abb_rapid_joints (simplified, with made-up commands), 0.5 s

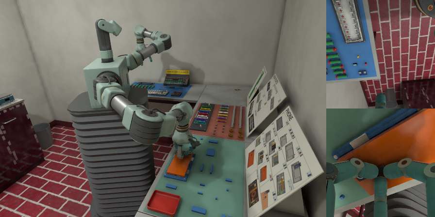R joints 83 63 -103 126 -130 89 33, 375 -290 834, 0 3 -100, -99 -11 -1, 9, tips 0 -12 133, 11 7 133, -11 6 133. L joints 109 24 63 108 22 128 86, 164 588 1122, 0 0 -100, 0 -100 0, 142, tips 0 82 147, 71 -41 147, -71 -41 147. Torso joints 349. Base. Camera 281 -1075 1450, 2 91 -42, 100 -4 -6
T_ROB_R: MoveAbsJ [83.0,62.8,-102.8,125.9,-130.1,89.3,32.6], v10, fine, tool0;
T_ROB_R: g_MoveTo 9.1;
T_ROB_R: Set_thumb [0.0,-12.3,132.7];
T_ROB_R: Set_index [11.1,6.7,132.6];
T_ROB_R: Set_middle [-10.8,6.1,133.1];
T_ROB_L: MoveAbsJ [108.9,23.6,63.0,108.0,21.6,127.8,86.3], v10, fine, tool0;
T_ROB_L: g_MoveTo 142.1;
T_ROB_L: Set_thumb [0.0,82.0,146.6];
T_ROB_L: Set_index [71.1,-41.1,146.5];
T_ROB_L: Set_middle [-71.1,-41.0,146.5];
Set_torso [348.8];
Set_base [0.0,0.0,0.0];

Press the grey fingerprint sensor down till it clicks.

T_ROB_R: MoveAbsJ [83.6,61.9,-103.4,126.1,-131.1,91.3,33.1], v10, fine, tool0;
T_ROB_R: g_MoveTo 0.5;
T_ROB_R: Set_thumb [0.0,-6.1,132.9];
T_ROB_R: Set_index [5.9,3.7,132.6];
T_ROB_R: Set_middle [-4.9,3.3,132.5];
Set_base [0.0,0.2,0.0];
